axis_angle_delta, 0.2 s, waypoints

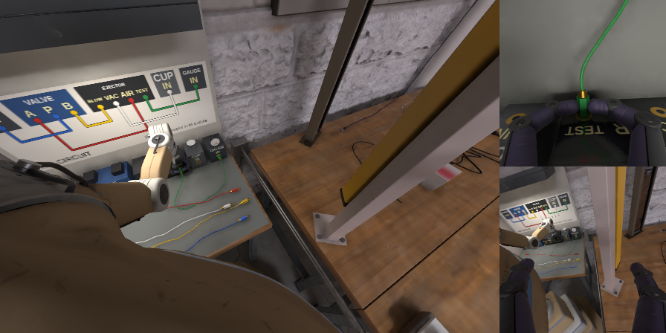R 241 -255 544, 45 78 -44, 76 -59 -27, 126, tips 0 -74 146, 0 74 147. L 362 546 36, 0 0 -100, -80 60 0, 10, tips 0 14 130, 0 -13 131. Base. Head 27 51. Camera 81 34 671, 56 29 -78, 45 -89 0

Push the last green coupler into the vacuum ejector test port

right position: 0.1 0.0 0.0; thumb: 0.0 0.0 0.0; index: 0.0 0.0 0.0
left position: -0.4 -0.1 0.7; rotation: -0.47 0.88 0.08 0.3; gripper: 1.7; thumb: 0.0 0.4 0.0; index: 0.0 -0.3 0.0
base: 0.0 0.0 0.0
head: -0.2 0.0
